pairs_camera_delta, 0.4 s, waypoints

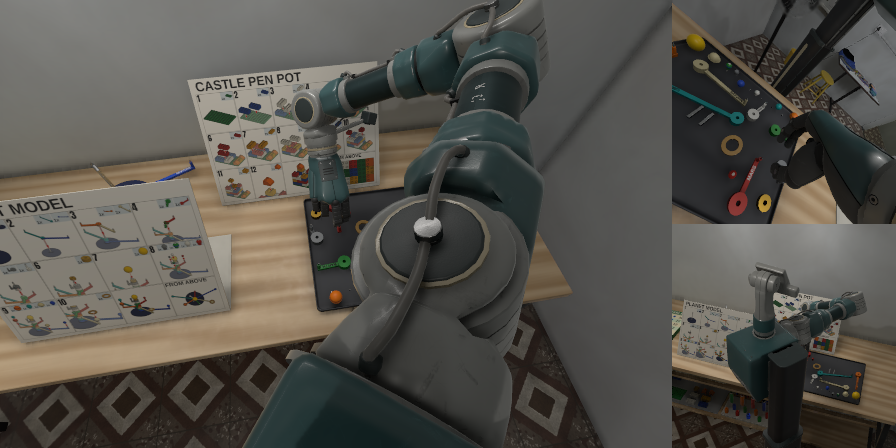R 2 -31 720, 1 54 84, 22 82 -53, 32, tips 15 23 124, 24 70 125, 6 70 125, -10 40 66, -21 39 60. Base. Head -62 58. Camera 696, 0 -53 -85

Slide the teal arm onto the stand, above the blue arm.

position x=+1 y=+0 z=-1 rotation rx=+0.1 ry=+0.0 rz=+0.0 grip=+1 thumb thumb_x=+0 thumb_y=+0 thumb_z=+0 middle middle_x=+0 middle_y=+0 middle_z=+0 ring ring_x=+0 ring_y=+0 ring_z=+0 little little_x=+0 little_y=+0 little_z=+0 | base forward=-72 left=-39 turn_left=+6.1
